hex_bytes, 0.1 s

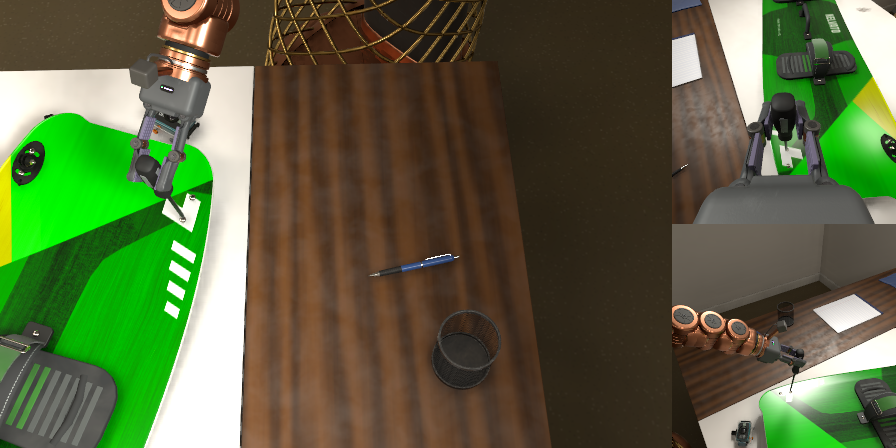R -244 857 513, -31 53 -79, -93 -1 36, 26. Camera 1082, -1 89 46, 100 1 0

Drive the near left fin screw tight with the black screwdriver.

8087FB8018C48077A0FD2
